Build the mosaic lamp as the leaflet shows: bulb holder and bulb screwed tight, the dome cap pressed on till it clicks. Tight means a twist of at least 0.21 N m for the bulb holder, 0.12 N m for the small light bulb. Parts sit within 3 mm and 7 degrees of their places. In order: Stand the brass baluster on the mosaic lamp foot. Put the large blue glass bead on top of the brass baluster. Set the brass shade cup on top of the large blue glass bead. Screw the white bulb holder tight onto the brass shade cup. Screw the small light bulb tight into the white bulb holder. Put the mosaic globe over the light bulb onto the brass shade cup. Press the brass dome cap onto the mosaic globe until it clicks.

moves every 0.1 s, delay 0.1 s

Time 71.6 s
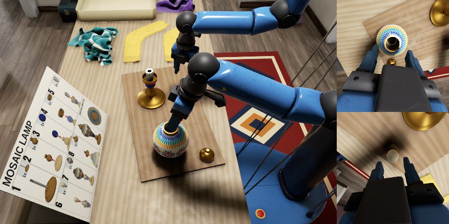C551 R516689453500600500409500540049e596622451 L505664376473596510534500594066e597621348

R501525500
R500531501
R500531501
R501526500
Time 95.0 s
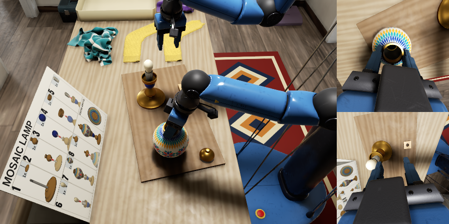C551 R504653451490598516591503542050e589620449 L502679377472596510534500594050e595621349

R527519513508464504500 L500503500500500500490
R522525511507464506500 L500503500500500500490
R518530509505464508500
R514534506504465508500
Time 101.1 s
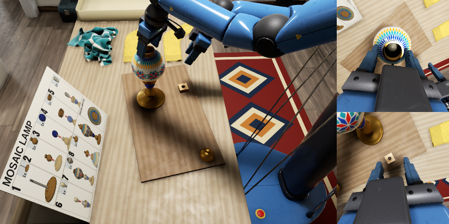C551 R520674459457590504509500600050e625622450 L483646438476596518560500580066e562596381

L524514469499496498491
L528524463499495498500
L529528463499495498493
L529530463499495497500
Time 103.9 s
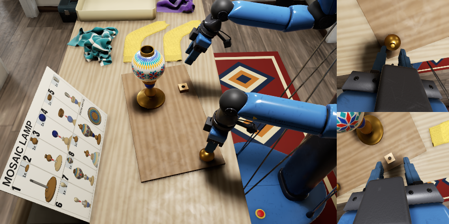C551 R520674459457590504509500600050e625622450 L535696371486599505533500594032e618623342

L497525501
L498518500
L500511500
L500506500
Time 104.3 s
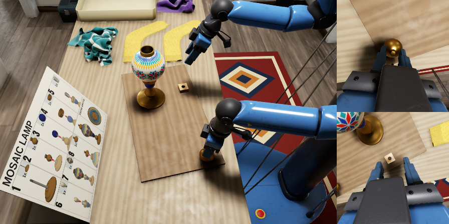C551 R520674459457590504509500600050e625622450 L534704371486599505533500594032e615623343

hold
L500504500500500500468
hold
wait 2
L500503500
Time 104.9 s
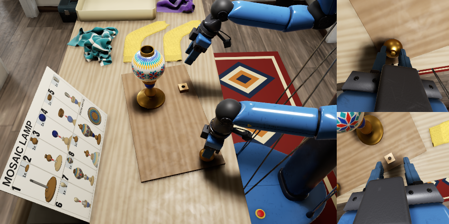C551 R520674459457590504509500600050e625622450 L534705371486599505533500594029e615623343

hold
hold
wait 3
L499492501
L498479504500501500500
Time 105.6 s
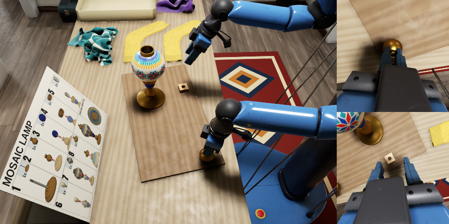C551 R520674459457590504509500600050e625622450 L534704371486599505533500594014e615623343

L494472514500502500500
L488469525500503500500
L483470534500504499500
L480472538500504499500
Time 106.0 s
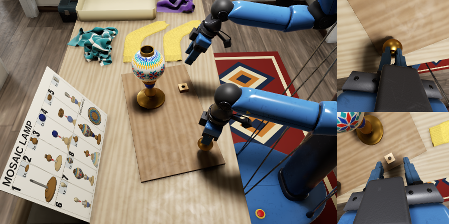C551 R520674459457590504509500600050e625622450 L531691377485599505536500593014e613623344

L479470537500504500500
L478468534500504500500
L479466532500505500500
L479465531500505500500
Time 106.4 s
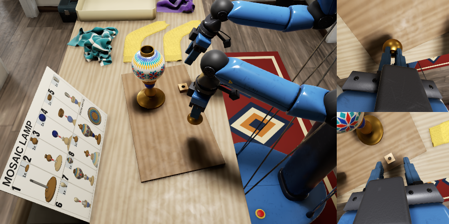C551 R520674459457590504509500600050e625622450 L522676393486599506542500591014e600622351

L479465531500504500500
L478465531500504500500
L478466531501504500500
L476467532501504500500
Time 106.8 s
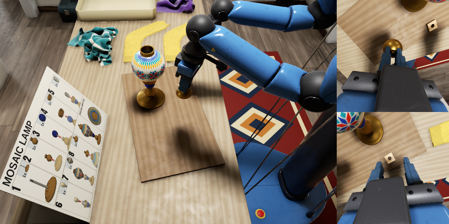C551 R520674459457590504509500600050e625622450 L512659407487599507548501588014e586617361

L473472533500505500500
L470475535500505500500
L468480535500504500500
L466484535500504500500
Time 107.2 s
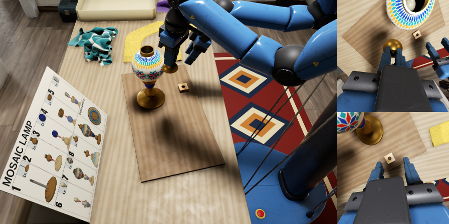C551 R520674459457590504509500600050e625622450 L500644422488599508554500584014e571606373

L466487535501504501500
L469491531501504501500
L478500522
L488508512501501500500
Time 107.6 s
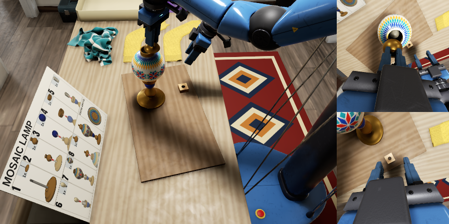C551 R520674459457590504509500600050e625622450 L484637438488599509560500580014e555585387

L496509504
hold
L500504499500500501500
hold
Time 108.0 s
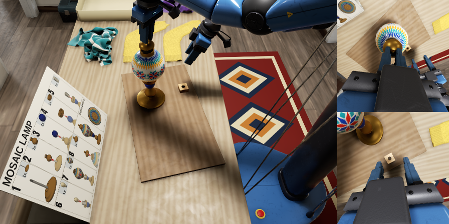C551 R520674459457590504509500600050e625622450 L482638440488599509560500580014e554584387

hold
L500508501
L500513501
L500514501
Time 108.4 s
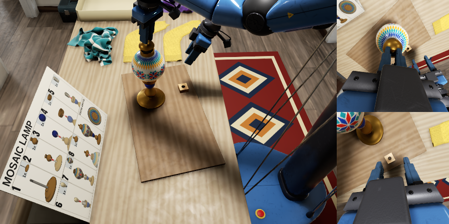C551 R520674459457590504509500600050e625622450 L482639440488599509560500580014e554584387

L500514500
L501514500
L501515499
L501516499
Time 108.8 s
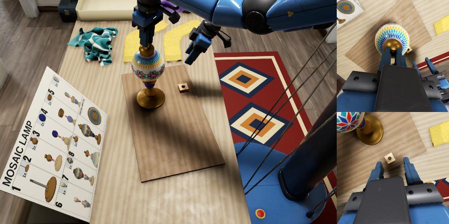C551 R520674459457590504509500600050e625622450 L482642440487599509560500580014e553583388

L500515500
L500511500
L501507500
L501503500
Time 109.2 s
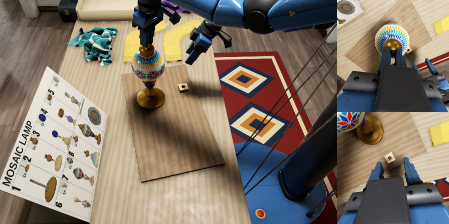C551 R520674459457590504509500600050e625622450 L482642440487599509560500580014e554584387

L500499500
hold
L501499499
hold
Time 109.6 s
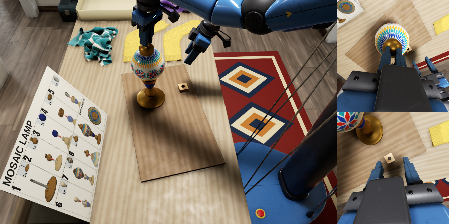C551 R520674459457590504509500600050e625622450 L482642440488599509560500580014e553583388

hold
hold
L500506500
L500508500
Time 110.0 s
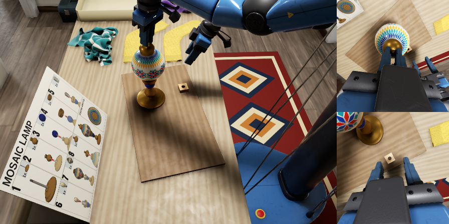C551 R520674459457590504509500600050e625622450 L482641440488599509560500580014e554584387

L500506500
L501505500
hold
hold
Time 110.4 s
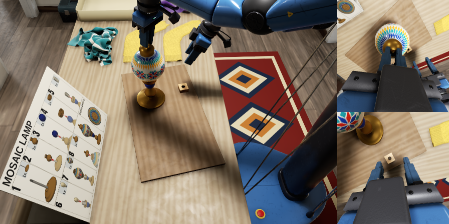C551 R520674459457590504509500600050e625622450 L482642440488599509560500580014e554583387

L500505500500500499518
hold
hold
hold
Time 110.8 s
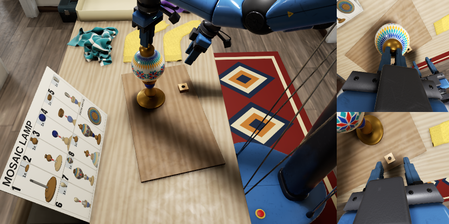C551 R520674459457590504509500600050e625622450 L482643440488599509560500580024e553583387

hold
L500503500
hold
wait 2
L502493498
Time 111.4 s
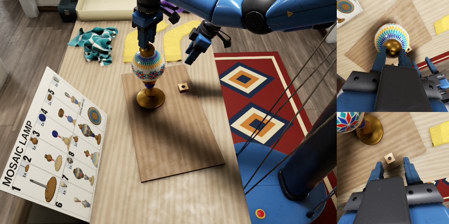C551 R520674459457590504509500600050e625622450 L482643440488599509560500580032e553583388

L505483495500500501519
L512488489502500504500
L519497483504499506500
L523501478505499507537
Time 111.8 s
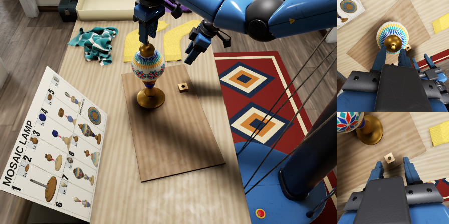C551 R520674459457590504509500600050e625622450 L486636437484598511560500580035e560594382

L527505472507498509500
L532508468508498510530
L535509467507498510500
L533509469506498509511
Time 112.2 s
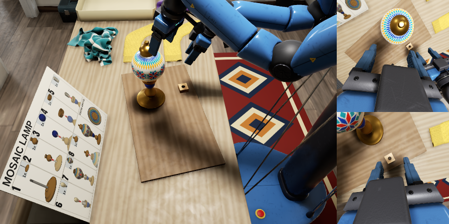C551 R520674459457590504509500600050e625622450 L498636425470593521558500582086e580613367

L525508476505499507500
L517507483504499505500
L509506492
L502505498
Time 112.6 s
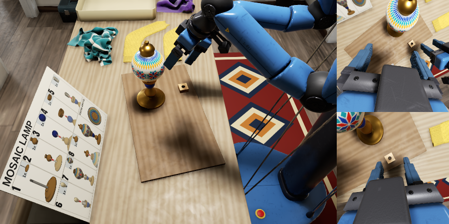C551 R520674459457590504509500600050e625622450 L508638415461588527556500583094e592619358

L499504500500500500500
L500504500
hold
hold
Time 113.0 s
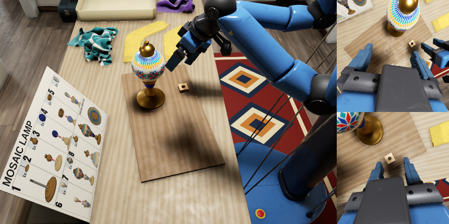C551 R520674459457590504509500600050e625622450 L508638415460588527556500583094e592619358

hold
hold
hold
hold
hold
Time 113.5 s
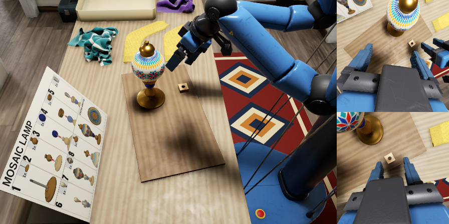C551 R520674459457590504509500600050e625622450 L508638415460588527556500583094e592619358

hold
hold
hold
L500504500
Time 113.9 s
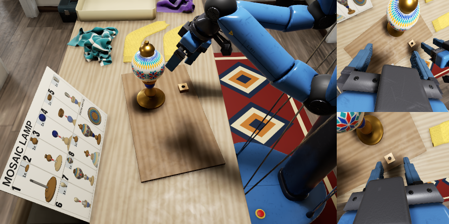C551 R520674459457590504509500600050e625622450 L508638415460588527556500583094e592619358

hold
hold
hold
hold
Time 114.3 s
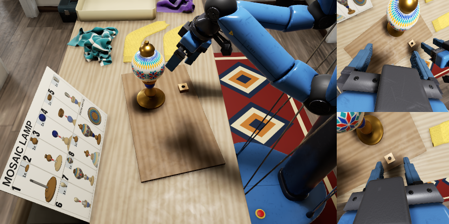C551 R520674459457590504509500600050e625622450 L508638415460588527556500583094e592619358

done
